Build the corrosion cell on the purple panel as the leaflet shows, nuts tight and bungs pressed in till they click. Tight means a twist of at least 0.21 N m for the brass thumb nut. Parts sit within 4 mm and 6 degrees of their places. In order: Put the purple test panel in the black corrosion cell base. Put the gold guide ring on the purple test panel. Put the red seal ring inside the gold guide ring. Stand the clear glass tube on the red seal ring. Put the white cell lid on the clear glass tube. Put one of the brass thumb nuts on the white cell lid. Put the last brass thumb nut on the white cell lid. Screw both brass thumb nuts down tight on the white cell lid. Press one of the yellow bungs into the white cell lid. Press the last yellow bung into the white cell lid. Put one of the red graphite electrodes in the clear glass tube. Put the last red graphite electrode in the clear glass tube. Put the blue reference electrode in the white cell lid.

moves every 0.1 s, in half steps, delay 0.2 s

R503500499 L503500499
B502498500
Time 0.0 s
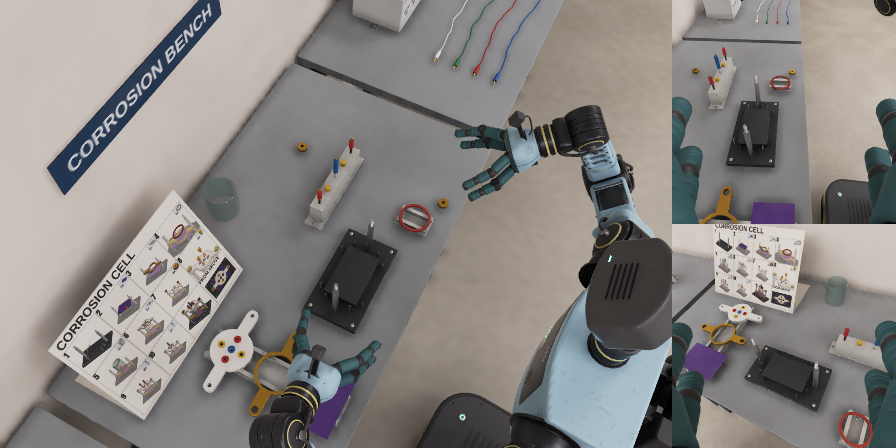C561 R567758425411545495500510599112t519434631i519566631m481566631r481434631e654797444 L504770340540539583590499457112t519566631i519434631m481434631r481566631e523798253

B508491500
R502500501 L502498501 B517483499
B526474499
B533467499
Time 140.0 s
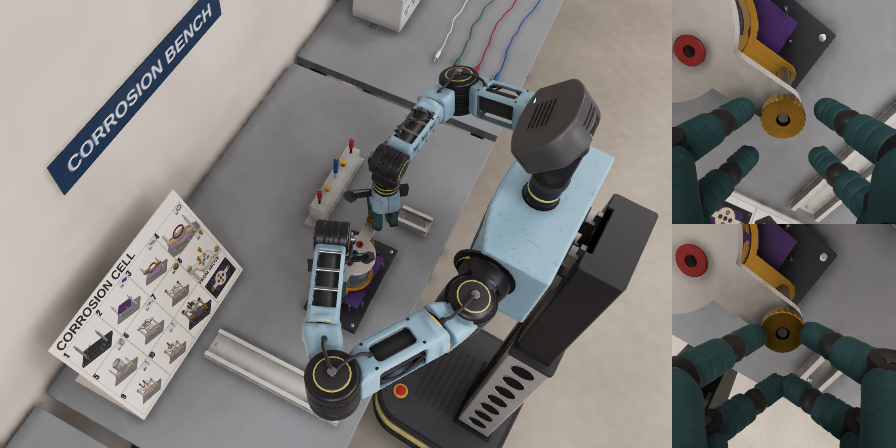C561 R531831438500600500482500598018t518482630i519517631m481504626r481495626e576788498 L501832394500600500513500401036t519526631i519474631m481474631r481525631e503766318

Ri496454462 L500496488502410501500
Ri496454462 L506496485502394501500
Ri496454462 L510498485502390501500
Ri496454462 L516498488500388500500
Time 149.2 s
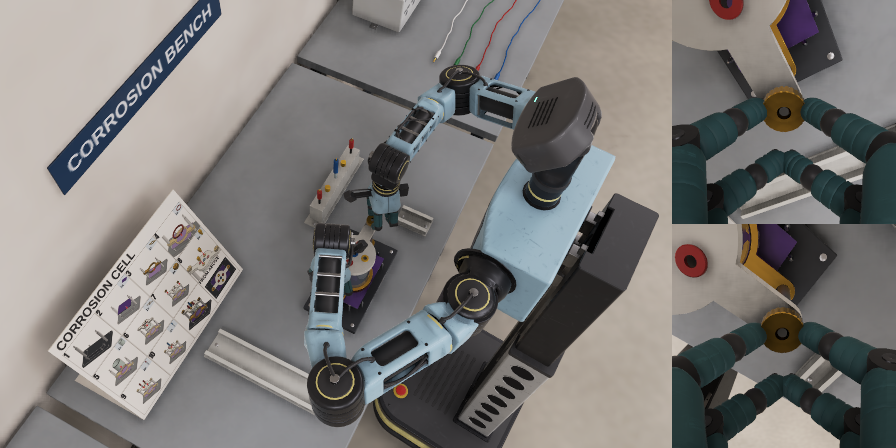C561 R531831438500600500482500598018t519482630i519517631m481504626r481495626e576788498 L501832392500600500556500417018t519517630i519482631m481495626r481505626e504767316

Ri493454460 L499496506500528500500
Ri493454460 L500496504500520500500
Ri493454461
Ri493454460
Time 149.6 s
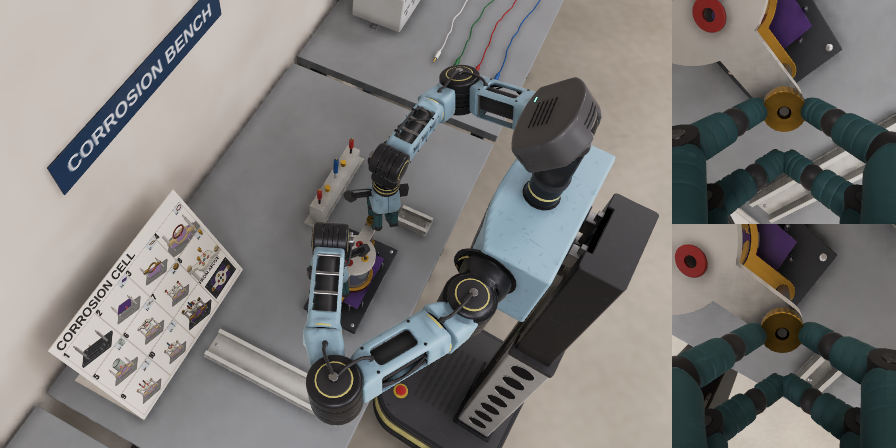C561 R531831438500600500482500598018t519482630i519517631m481504626r481495626e576788498 L501832393500600500541500409018t519517630i519483631m481495626r481505626e503767317

Ri493454460
Ri493454460
Ri493454460
Ri493454460 L501496503500508500500
Ri493454460e499500502 L500496504500520500500e495492509
Ri493454460 L501496507499530502500
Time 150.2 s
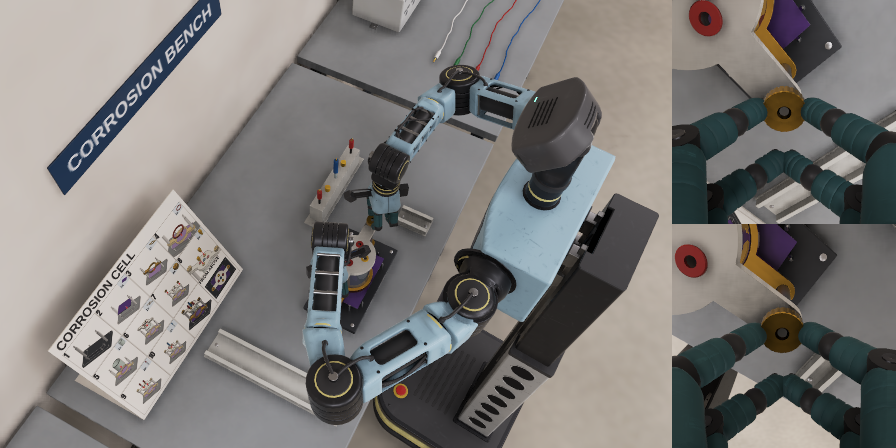C561 R531831438500600500482500598018t519482630i519517631m481504626r481495626e576788498 L501832393500600500538500407018t519517630i519483631m481495626r481505626e503767317

Ri493454460 L501496507499536502500
Ri493454460 L501496507500530500500
Ri493454460
Ri493454460
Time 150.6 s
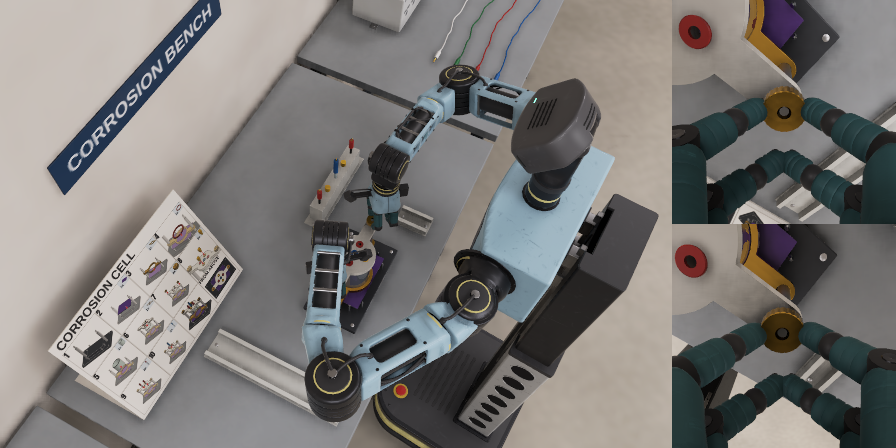C561 R531832438501600500482500598018t519482630i519517631m481504626r481495626e576788499 L500832394500600500521500402018t519517630i519483631m481495626r481505626e503766318

Ri493454460
Ri493454460
Ri493454460
Ri493454460 L502498501
Ri493454460
Ri493454460
Ri493454460
Ri493454460 Lt499474488i500541472m500527481r500473481
Ri493454460 Lt500489496i500518492m500511494r500489494
Ri493454460 Lt500501500i500499500m500499500r500501500
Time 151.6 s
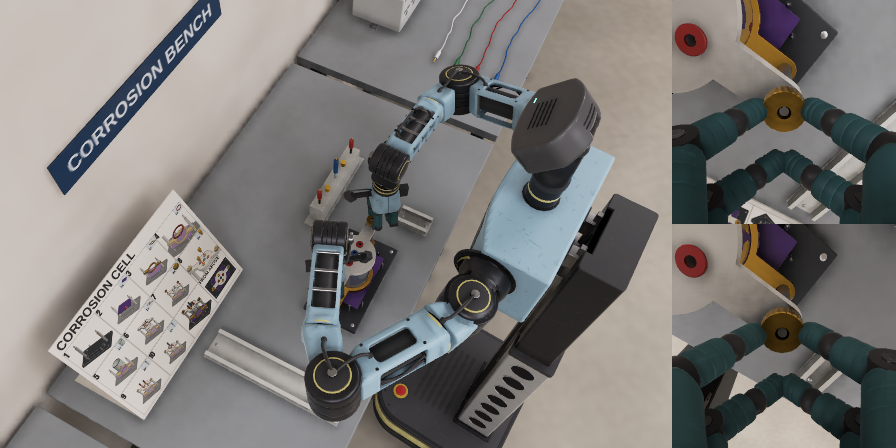C561 R531831438500600500482500598018t519482630i519517631m481504626r481495626e576788499 L500832394500600500516500401018t519517630i519483631m481495626r481505626e503766318

Rt501532484i493454460 Lt500503500i500497500m500497500r500503500
Ri493454460 Lt500504500i500495500m500496500r500504500
Ri493454460 Lt500507500i500492500m500487502r500513502
Rt501532483i493454460 Lt500508500i500494500m500485503r500515503
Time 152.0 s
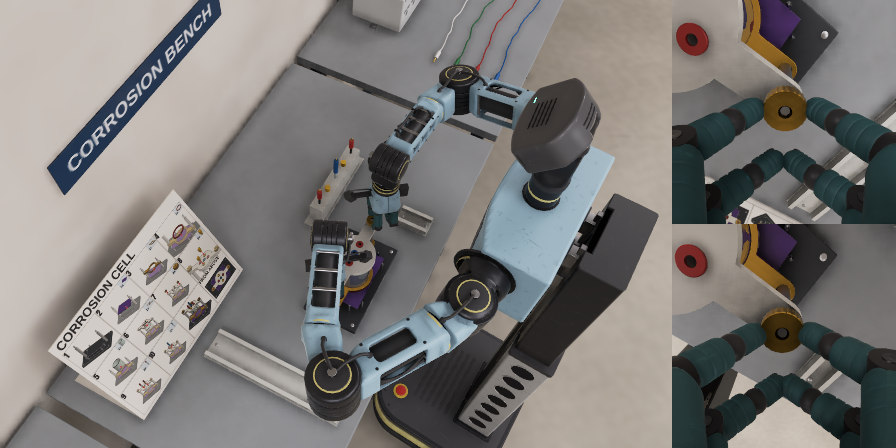C561 R531831438500600500482500598018t519482630i519516631m481504626r481495626e576788499 L500832394500600500516500401024t519521631i519480631m481492627r481507626e503766318

Ri493454460 Lt499503500m500486503r500514504
Ri493454460 Li500499500m500491502r500509503
Ri493454460 Lm500495502r500505502
Ri493454460 Lt500499500m500497501r500503501
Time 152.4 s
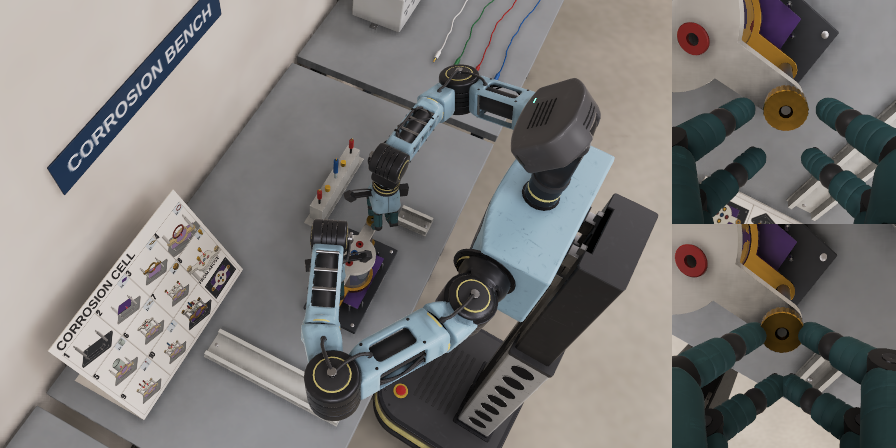C561 R531831438500600500482500598018t519482630i519516631m481504626r481495626e576788499 L500832394500600500516500401037t519527631i519474631m481478630r481521630e503766318

Ri493454460
Ri493454460
Ri493454460 Lr500501500
Ri493454460 Lm500499500
Ri493454460
Ri493454460 L503500499500496500500
Ri493454460 L505498496499468502500
Ri493454460 L506498489499432502500
Ri493454460 L508496486499404502500
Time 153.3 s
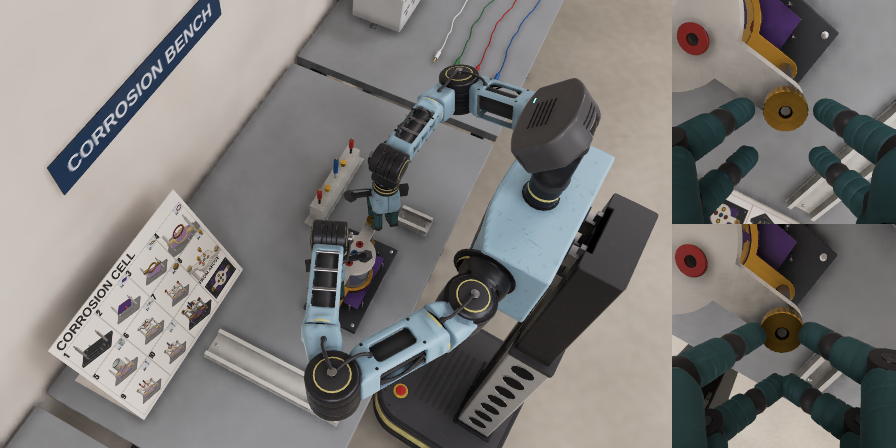C561 R531831438500600500482500598018t519482630i519516631m481504626r481495626e576788499 L500832394500600500518500402036t518526631i519474631m481474631r481526631e503766318

Ri493454460 L510498485500390500500
Ri493454460 L514498487500388500500
Ri493454460 L517498489500388500500
Ri493454460 L519498490500388500500
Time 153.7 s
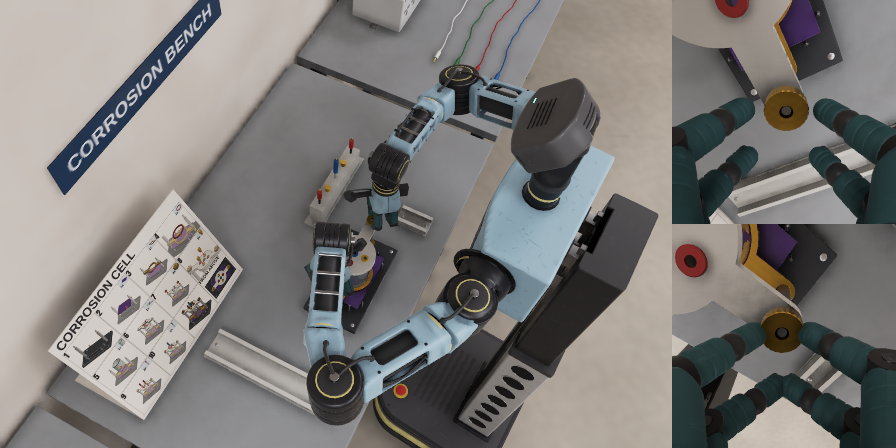C561 R531831438500600500482500598018t519482630i519516631m481504626r481495626e576788499 L501831392500600500567500425036t518526631i519474631m481474631r481526631e504767317

Ri493454460 L518500492502388501500e503498495
Ri493454460 L519500494502388501500e502498496
Ri493454460 L519500499502388501500e499498502
Ri493454460 L521498503500388500500e497500505
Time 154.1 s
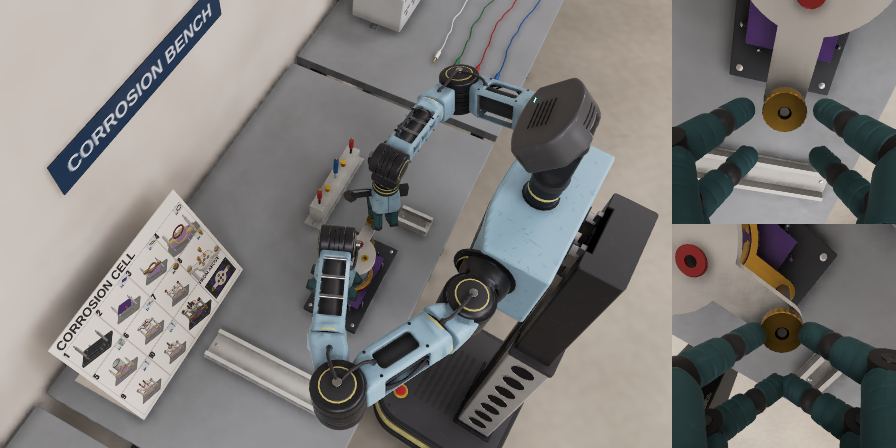C561 R531831438500600500482500598018t519482630i519516631m481504626r481495626e576788499 L504831390500600500598500482036t518526631i519474631m481474631r481526631e505767315

Ri493454460 L519498506500392500500t500496500i500505500m500504500r500495500e493500508
Ri493454460 L513498505500422500500t500489500i500512500m500511500r500488500e493500508
Ri493454460 L508500502500456500500t500489500i500512500m500512500r500488500e497500505
Ri493454460 Lt500489500i500511500m500512500r500489500e497500501
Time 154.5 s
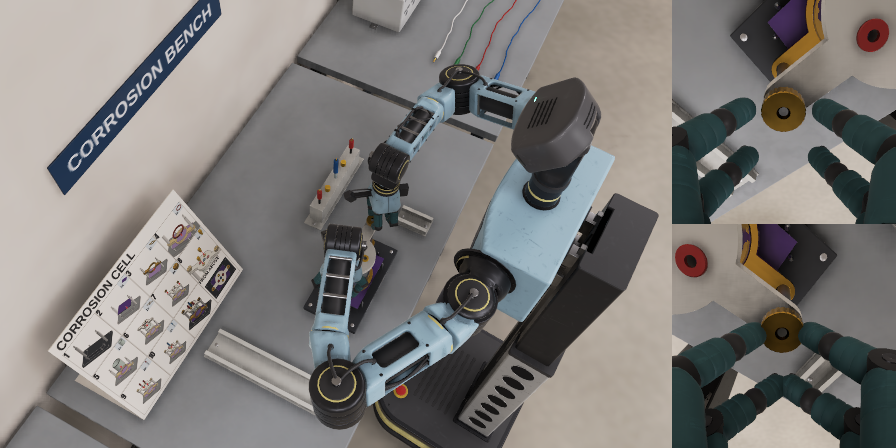C561 R531831438500600500482500598018t519482630i519516631m481504626r481495626e576788499 L507831391500600500589500546032t518524631i519476631m481475631r481524631e505767315

Ri493454460 Lt500490496i500517493m500514494r500486494
Ri493454460 L503500499t500478488i500535480m500528483r500471482
Ri493454460 Lt500468479i500548462m500537468r500462467
Ri493454460 Li500546464m500531474r500469473
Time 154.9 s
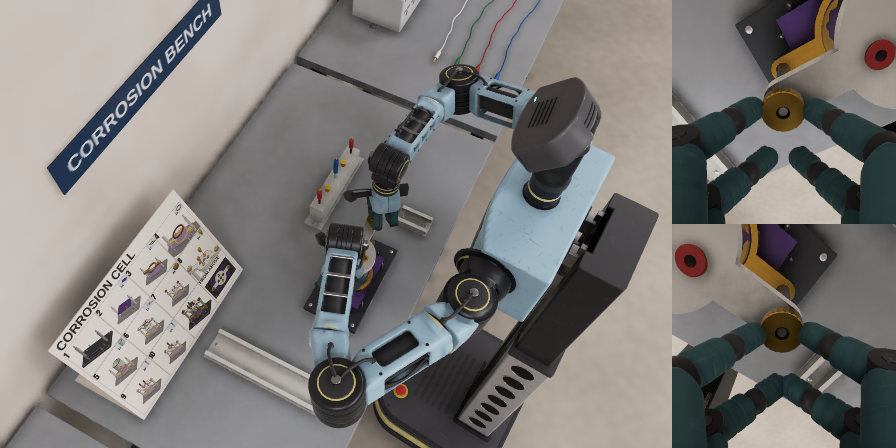C561 R531831438500600500482500598018t519482630i519516630m481504626r481495626e576788499 L507831391500600500583500556022t518519632i519480632m481491629r481508629e504767315

Ri493454460 Lt500467481i500547464m500532475r500468474
Ri493454460 Lm500531475
Ri493454460
Ri493454460
Ri493454460
Ri493454460
Ri493454460
Ri493454460
Ri493454460 L505498496500502500500
Ri493454460 L503498495500510500500
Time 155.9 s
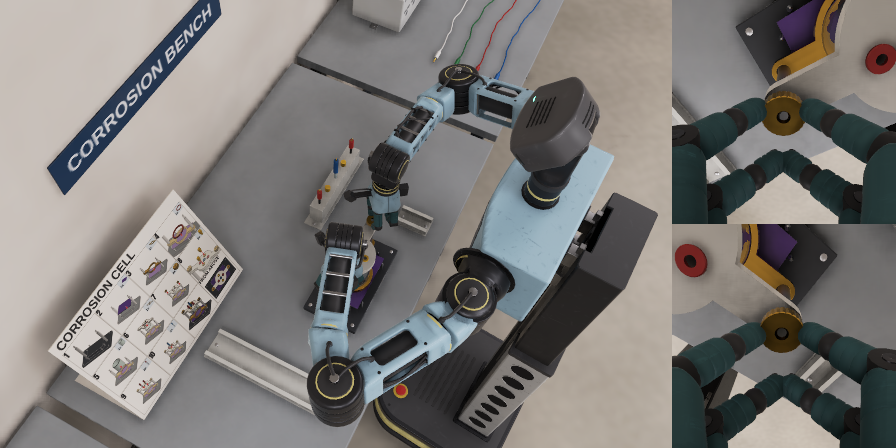C561 R531831438501600499482501598018t519482630i519516630m481504626r481495626e576788499 L507832392500600499583500556018t519517630i519482631m481495626r481504626e504767316

Ri493454460 L504498493500520500500
Ri493454460 L501498494500528500500
Ri493454460 L499498493500532500500
Ri493454460 L501498494500524500500
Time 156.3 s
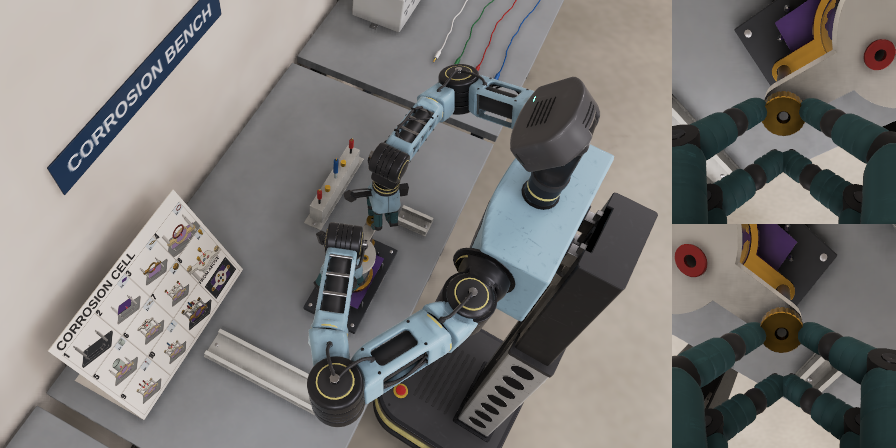C561 R531831438500600499482501598018t519482630i519516630m481504626r481495626e576788499 L507832391500600499586501551018t519517630i519482631m481495626r481504626e504767316

Ri493454460
Ri493454460
Ri493454460
Ri493454460
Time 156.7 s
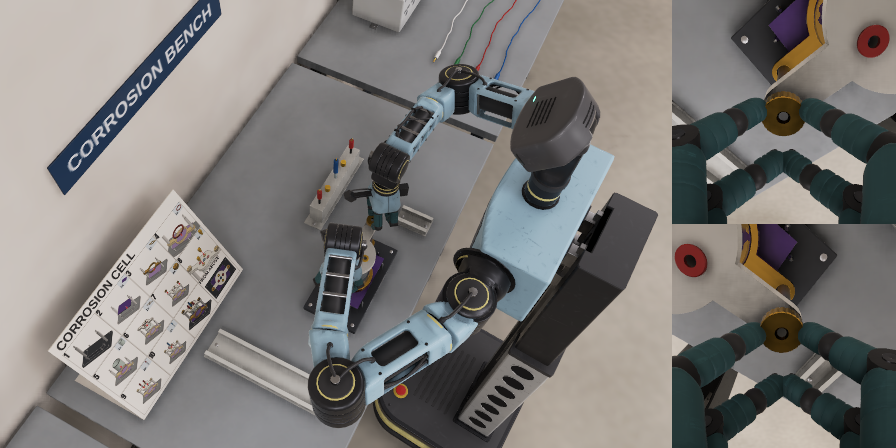C561 R531831438500600499482501598018t519482630i519516630m481504626r481495626e576788499 L506832391499600500592501540018t519517630i519482631m481495626r481504626e505767315

Ri493454460 Lt499468482i501547463
Ri493454460 L504496493501506498500
Ri493454460 L501498494501516498500
Ri493454461 L499498493501526498500
Ri493454461 L499498493501532498500
Ri493454461 L498498492500534500500
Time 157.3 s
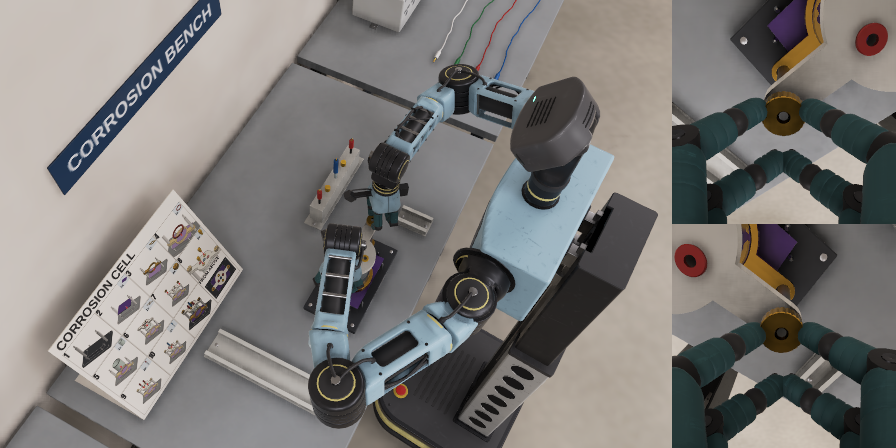C561 R531831438501600499482501598018t519481630i519516630m481504626r481495626e576788499 L506832391500600500593500537018t519517630i519482631m481495626r481504626e505767315

Ri493454461 L498498492500534500500
Ri493454461 L499498493500530500500
Ri493454461 L499498493
Ri493454461
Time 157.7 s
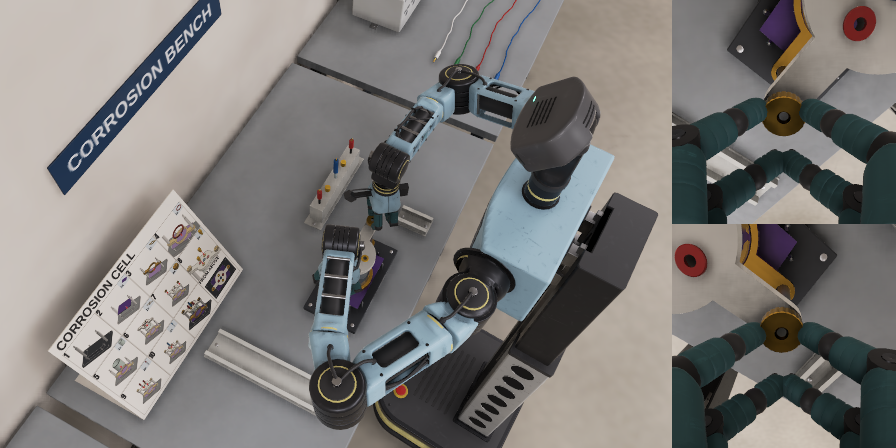C561 R531831438500600499482501598018t519481630i519516630m481504626r481495626e576788498 L506832391500600500598500519018t519517630i519482631m481495626r481504626e505767315

Ri493454461
Ri493454461 L501498494500502500500
Ri493454461
Ri493454461
Ri493454461 L501498494498502499500
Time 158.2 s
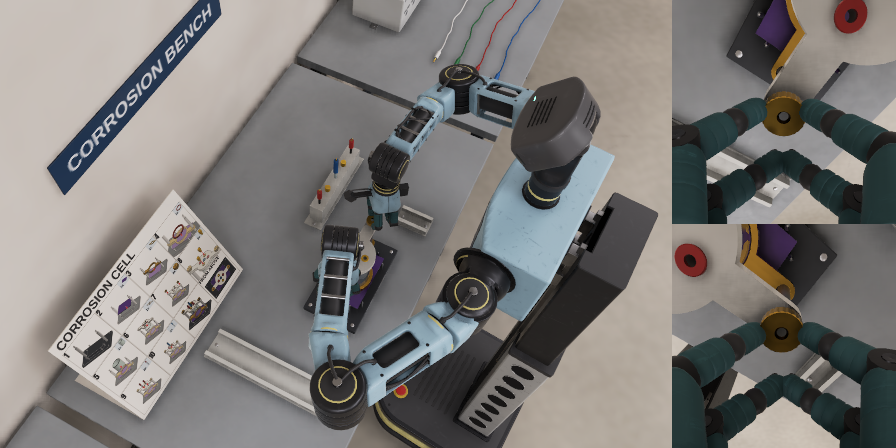C561 R531831438500600499482501598018t519481630i519516630m481504626r481495626e576788498 L505832391500600501599500511018t519517630i519482631m481495626r481504626e505767314

Ri493454461 L501496494498510499500
Ri493454461 L498496495498522499500
Ri493454461 L497498494500530500500
Ri493454461 L497498494500534500500
Ri493454461 L497498494500534500500
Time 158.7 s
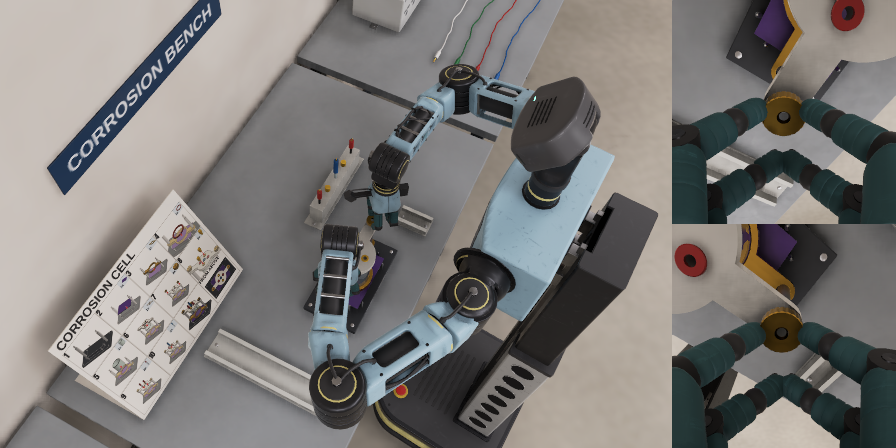C561 R531831438500600499482501598018t519482630i519516630m481504626r481495626e576788498 L505832391500600500600500506018t519517630i519482631m481495626r481504626e505767315

Ri493454461 L496498495500534500500
Ri493454461 L497498494500524500500
Ri493454461
Ri493454461
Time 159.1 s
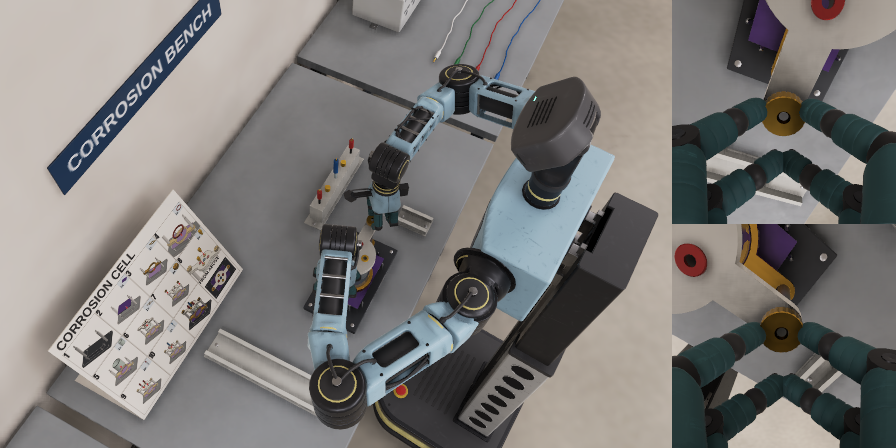C561 R531831438500600499482501598018t519481630i519516630m481504626r481495626e576788498 L504832391500600500599500486018t519517630i519482631m481495626r481504626e505767315

Ri493454461 Lt500468483i501547463
Ri493454461 Li501547463
Ri493454461 Li501547462
Ri493454461 L498498495500508500500
Ri493454461 L497498496500520500500
Ri493454461 L496498495500532500500t499468482i501547462
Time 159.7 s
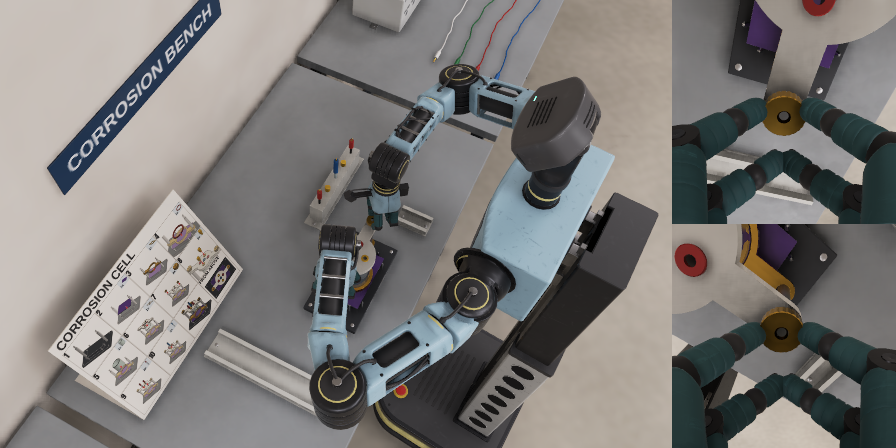C561 R531831438500600499482501598018t519482630i519516630m481504626r481495626e576788498 L504832391500600500598500481018t519517630i519482631m481495626r481504626e505767315

R501498498i493454461e498500499 L495498497500538500500i501547462e497492505
Ri493454461 L495498497500540500500i501547462
Ri493454461 L495498497500542500500i502547462
Ri493454461 L495498497498542499500i502547462
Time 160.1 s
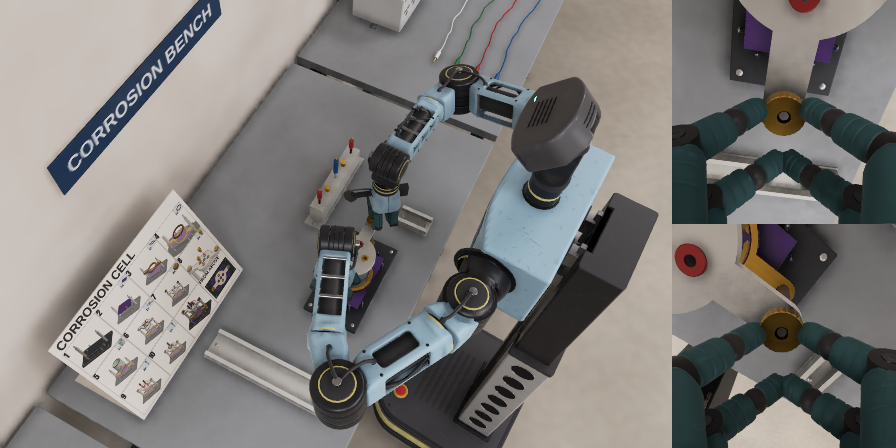C561 R531831438500600499482501598018t519482630i519516630m481504626r481495626e576788498 L504832391500600500594500467018t519517630i519483631m481495626r481504626e505767315

Ri493454461 L495496497497542501500i502547462
Ri493454461 L496498498499542502500i502547462
Ri493454461 L496498498500542500500i502547462
Ri493454461 L496498498500536500500i502547462
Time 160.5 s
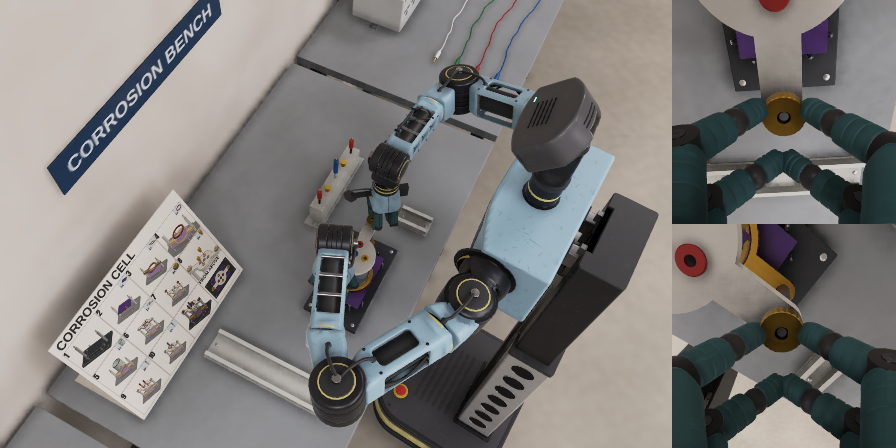C561 R531831438500600499482501598018t519482630i519516630m481504626r481495626e575788498 L503832392501600500584499445018t519517630i519483631m481495626r481504626e504766316

Ri493454461 Li502547462
Ri493454461 Li502547462
Ri493454461 L498498495500504500500i502547462
Ri493454461 Li502547462
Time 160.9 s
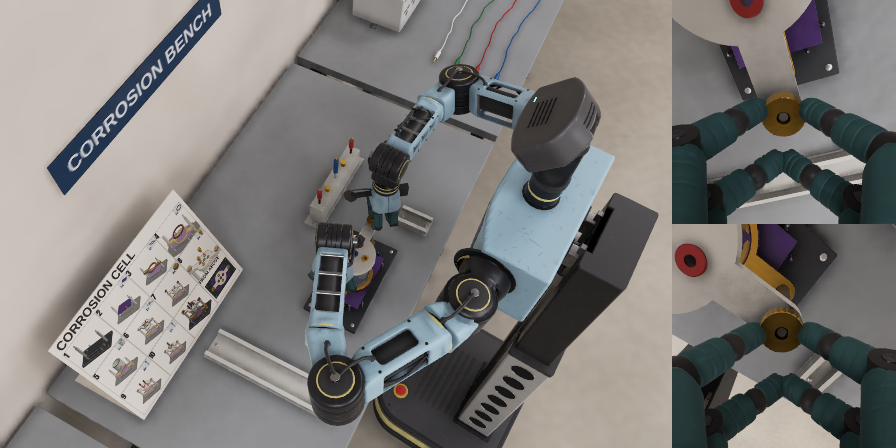C561 R531831438500600500482501598018t519482630i519516630m481504626r481495626e575788498 L502832392500600499571500430018t519517630i519483631m481495626r481504626e504767316

Ri493454461 Li502547462
Ri493454461 Li502547462
Ri493454461 L497498496500514500500i502547462
Ri493454461 L496498498500526500500i502547462
Ri493454461 L496498498500536500500i502547462
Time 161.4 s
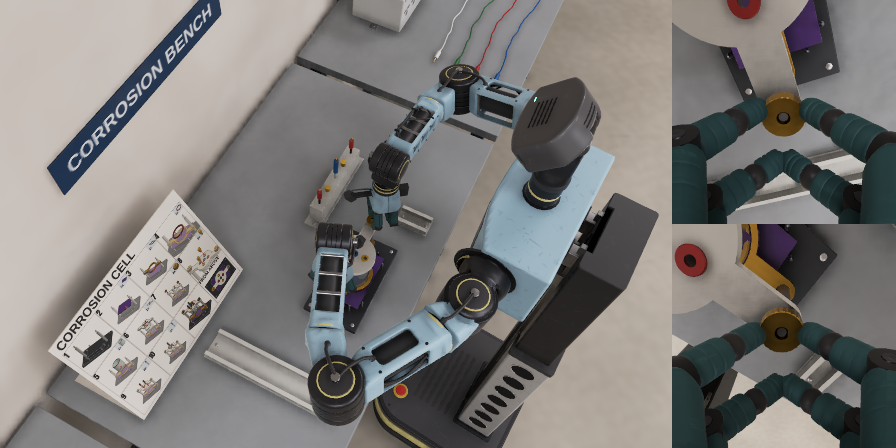C561 R531831438500600499482501598018t519482630i519516630m481504626r481495626e575788498 L502832392500600500570500429018t519517630i519483631m481495626r481504626e504767316

Ri493454461 L496498498500540500500i502547462
Ri493454461 L496498500500542500500t499469483i502547462
Ri493454461 L496498500498542499500i502547462
Ri493454461 L496498498498532499500i502547462
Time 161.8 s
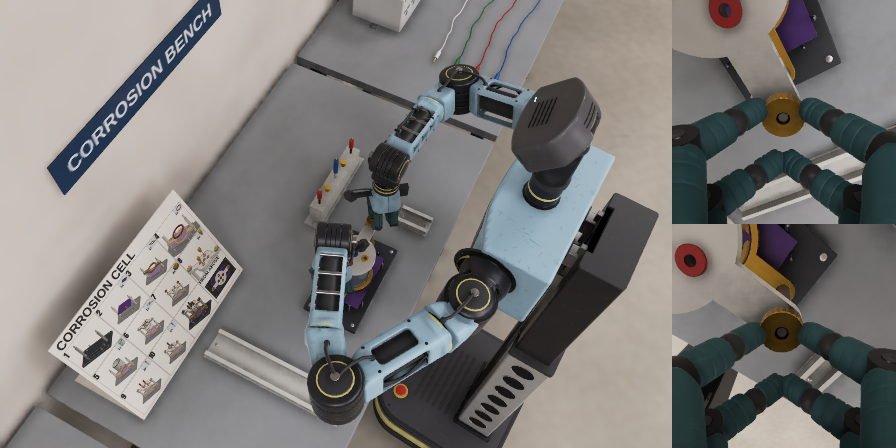C561 R531831438500600499482501598018t519482630i519516630m481504626r481495626e575788498 L502832392500600500557500418017t519516630i519483631m481495626r481504626e504767316

Ri493454461 Li502547462
Ri493454461 Li502547462
Ri493454461 Li502547462
Ri493454461 Li502547462
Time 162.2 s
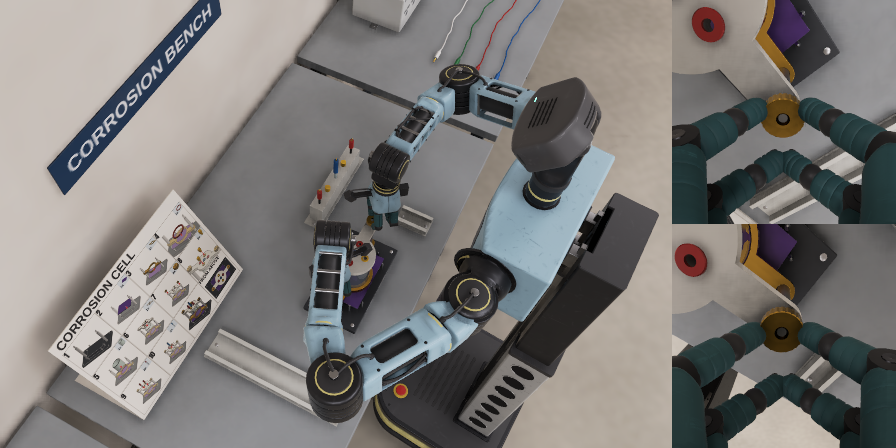C561 R531831438500600499482501598018t519482630i519516630m481504626r481495626e575788498 L502832393501600499541499409017t519516630i519483631m481495626r481504626e503767317

Ri493454461 Li503547461
R501498498500506500500i493454461 L497498496500508500500i503547461
R502498496500512500500i493454461 L496498498500522500500i503547461
R502498496502518501500i493454461 L496498498500536500500i503547461
R501498494502520501500i493454461 L496496500499544502500i503547461
R500498496500518500500i493454461 L496496500499540502500i503547461
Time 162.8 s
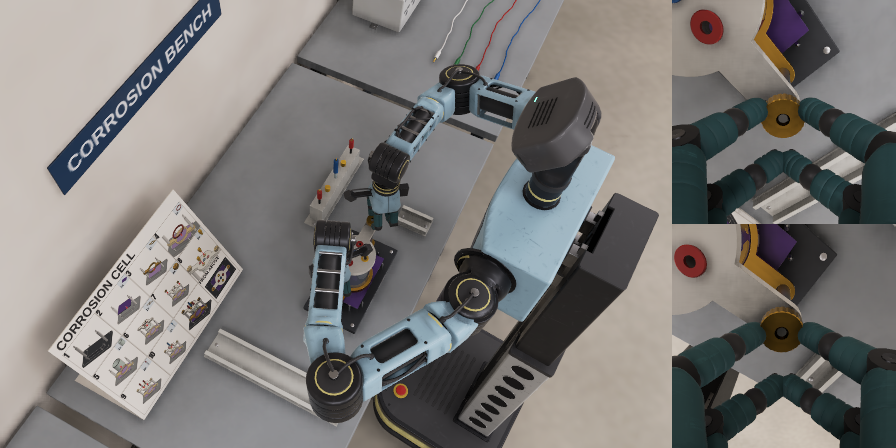C561 R531831438500600499483501598018t519482630i519516630m481504626r481495626e576788498 L502832393501600500539499408017t519516630i519483631m481495626r481504626e503767317

R502498496500514500500i493454461 Li503547461
Ri493454461 Li503547461
Ri493454461 L496498495500506500500i503547461
Ri493454461 Li503547461
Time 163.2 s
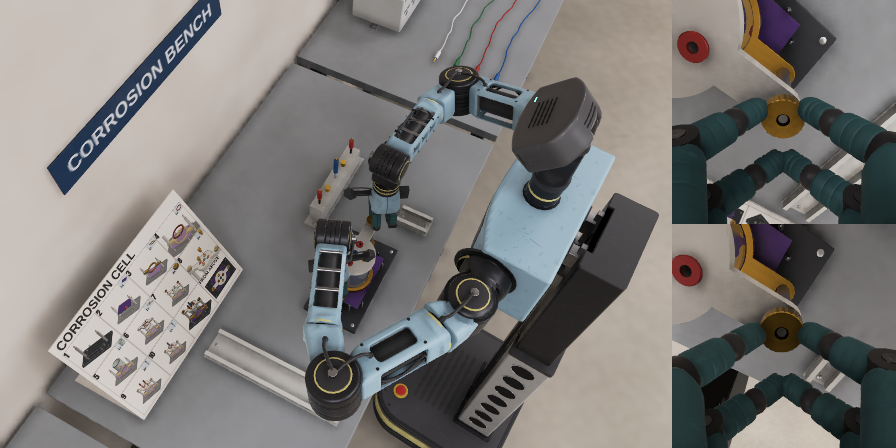C561 R531831437500600499493501600019t519481630i519516630m481504626r481495626e575788498 L502832394500600499518499402017t520516630i519483631m481495626r481504626e503767318

Ri493454461 Li503547461
Ri493454461 L501500498500500500500i503547461
Ri493454461 Li503547461
Ri493454461 Li503547461
Ri493454461 Li503546461
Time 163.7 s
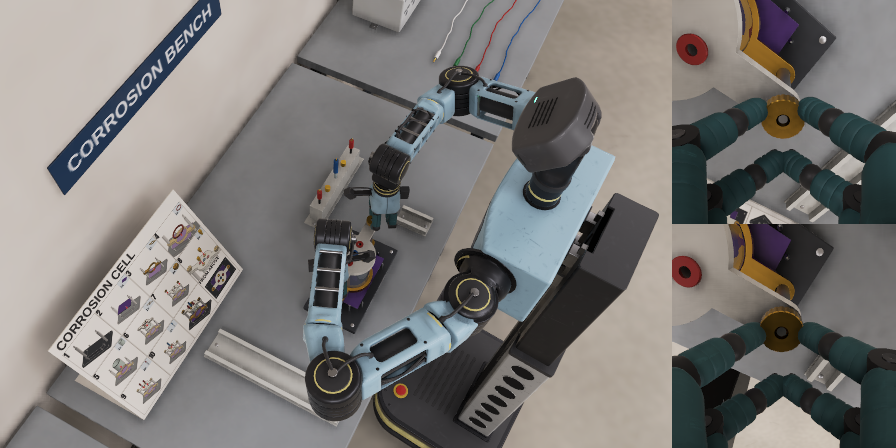C561 R531831437500600500494500600019t519482630i519516630m481504626r481495626e575788498 L502832394500600500517500401017t520516630i519483631m481495626r481504626e503767318

Ri493454461 L501500498500500500500i503546462
Ri493454461 Li504546462
Ri493454461 Li504546462
Ri493454461 Li504546462
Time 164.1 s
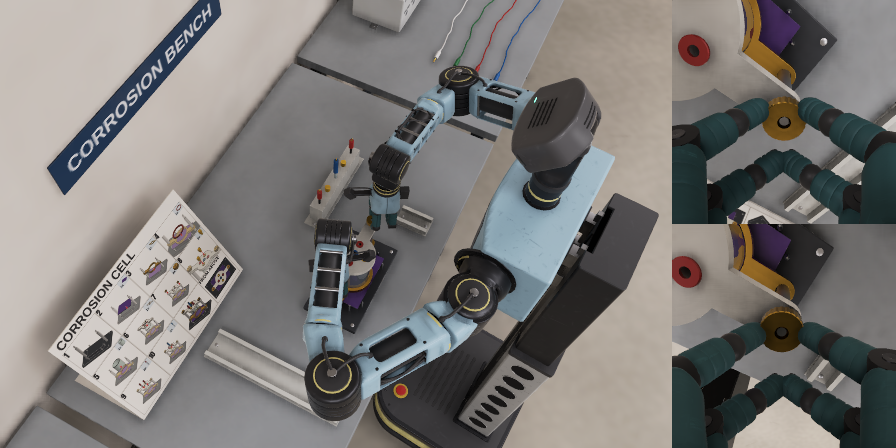C561 R531831437500600500494500600019t519482630i519516630m481504626r481495626e575788498 L502832394500600500518500402016t520516630i519484630m481495626r481504626e503767318

Ri493454461 Li504546462
Rt500517493i497472485m500482489r500518489 Lt499484493i502528485m500518489r500482488
Rt500501500i500501500m500499500r500499500 Lt500501500i500499500m500500501r500501500
Rt500498500i500502500m500502500r500498500 Lt500502500i500498500m500498500r500502500
Rt501496500i500504500m500504500r500496500 Lt500504500i500496500m500496500r500504500
Rt500491500i500507500m500514502r500488502 Lt500509500i500492500m500488501r500513502
Rt500491500i500508500m500516503r500486503 Lt499511501i500491500m500485503r500516503
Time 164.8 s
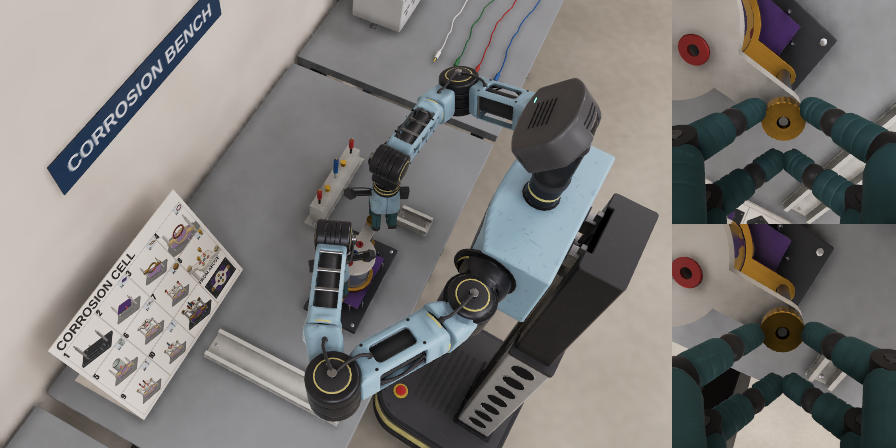C561 R531831437500600500494500600023t518480631i519519631m481506627r481492627e575788498 L502832394500600500519500402020t520517630i519481631m481493627r481507627e503767318

Rt500496500i500506500m500515503r500486503 Lt499507501m500485504r500515504
Rm500511502r500490502 Li500498501m500489503r500510503
Rm500507502r500493502 Lr500506501
Lt500499500i500501500m500496501r500504501
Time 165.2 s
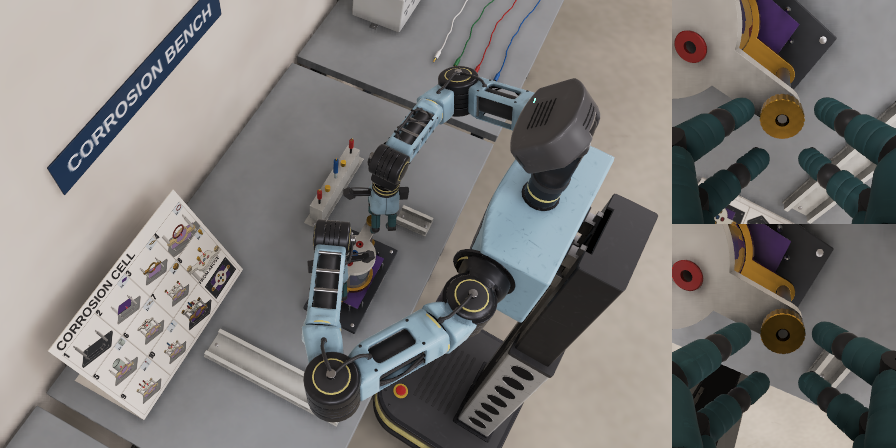C561 R531831437500600500495500600039t519471631i519526631m481520629r481480629e575788498 L502832394500600500518500402039t519527631i519473631m481480629r481520629e503767318

hold
hold
R502480501m500501500 L501476498500506500500r500501500
R501462503499498502500e494472506 L498456499
R499456515499494506500e501456519 L498448512499500502500
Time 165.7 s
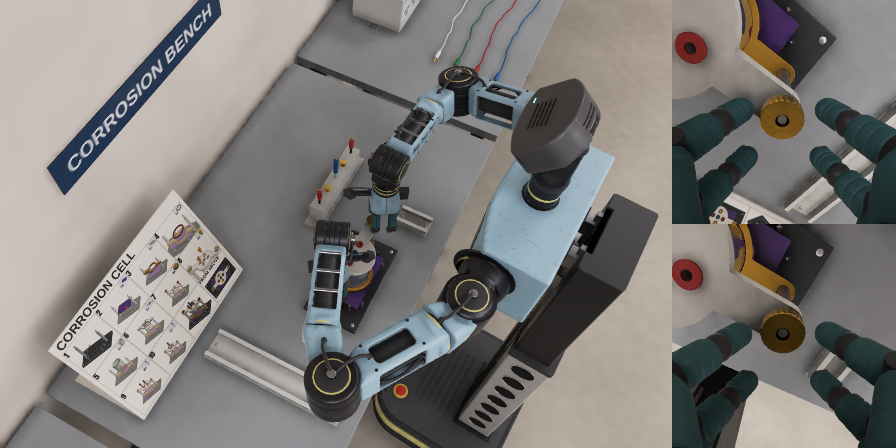C561 R531831437500600500495500600039t519472631i519527631m481526631r481474631e575788498 L502832394500600500518500402038t519527631i519473631m481474631r481526631e503767318

R493464533499490513500t500504500i500495500m500495500r500505500e517460532 L501454530499488502500t500495500i500505500m500505500r500495500
R483474564498482524500m500495500e544474552 L503466565498474499500
R474480593495472534500t500504500r500505500e576488569 L502472599500462500500t500495500m500505500r500495500
R466482620491464545500t500504500i500495500m500495500r500505500e609496580 L504482630503450495500t500495500i500505500m500505500r500495500
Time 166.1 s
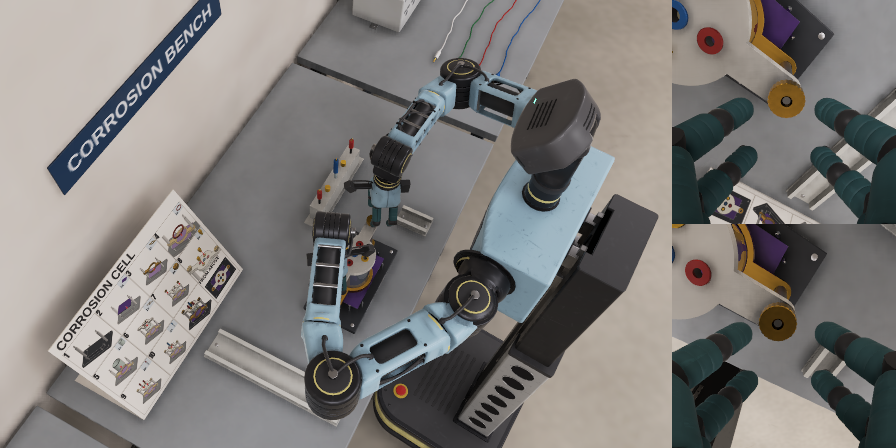C561 R530825439497600500492500600037t519473631i519527631m481526631r481474631e576783501 L501825395500600500518500402036t519526631i519474631m481474631r481526631e502765320

R461484638488458551500t500504500i500496500e636502581 L506488647506442489500t500496499i500505499m500506498r500494498
R458484646484456553500t500499500i500499500m500499500r500501500e647506569 L506494651513440480500t500487495i500520492m500521492r500479492
R456484647480456553500t500507498i500488496m500488496r500513496e645508552 L506500647521440475500t500496499i500506498m500507498r500493498
R454486646477456554500t500502500i500499500m500499500r500501500e626510533 L503508639528442470500t500490497i500515495m500515495r500485495
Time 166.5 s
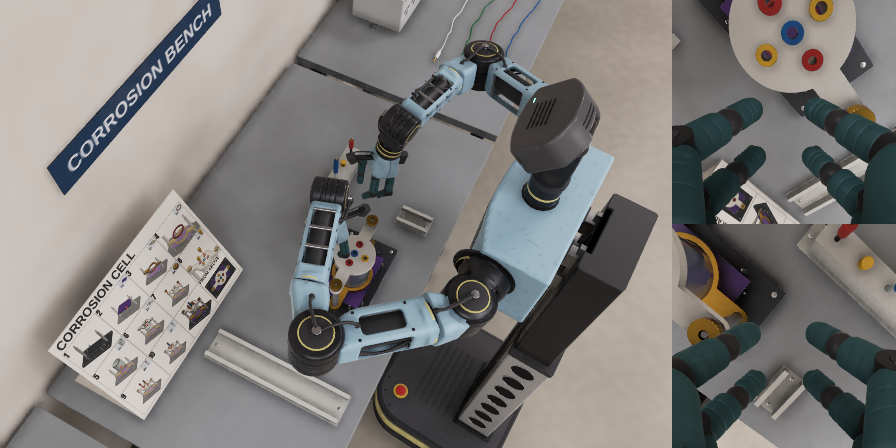C561 R524822457475596492473501596026t519479631i519521631m481520631r481480631e592782513 L501821415503600500543499410024t519519631i519480631m481480631r481520631e494762338

R454486646474458552500t500508498i500489496m500489496r500512496 L501512631533444468500t500506503i500491504m500490504r500510504
R456488638473460549500t500498501i500503501m500503501r500496501 L500520625539446467500
R459490624474466543500t500498501i500504501m500504501r500495501 L500524621544448470500t500508503
R468492596477474533500 L500534616548450471500
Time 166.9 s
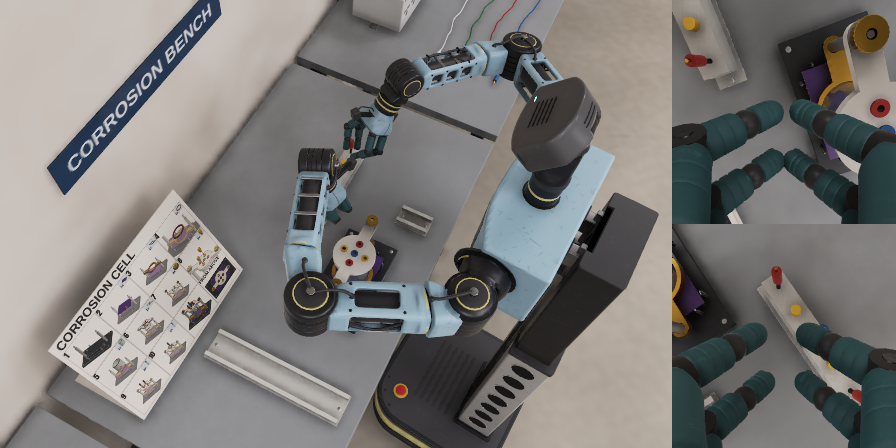C561 R516820478455585473451502587017t519482630i519515630m481515630r481486630e614783520 L502822437515598513568499427003t519511628i519492627m481493627r481507627e492765354

R477494567483480523500t500499501i500504502m500504502 L501540610550452475500
R488496534491488513500m500502501 L502554597550456480500
R495498513 L503562582546462482500
L501564556535472490500
